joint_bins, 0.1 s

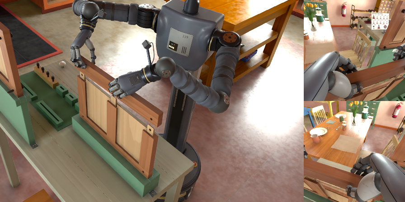R joints 93 62 -69 113 77 -71 77, 559 -207 442, 12 51 -85, 97 -24 -1, 31, tips 15 25 124, 21 70 125, 4 71 125, -13 72 122, -28 74 109. L joints 70 18 -41 87 71 -74 50, 601 -39 437, -20 -67 -72, -95 31 -2, 19, tips 15 -29 124, 20 -64 125, 4 -63 125, -13 -62 122, -27 -60 109. Torso joints 836. Base. Camera 1399 510 1194, -69 -33 -65, -51 86 10

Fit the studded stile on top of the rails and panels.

127 128 128 128 127 129 128 83 128 122 129 128 131 129 128 130 130 128 128 128 128 128 128 128 128 128 128 128 128 128 11 128 128 128 128 128 128 128 128 128 128 128 128 128 128 128 128 128 128 128
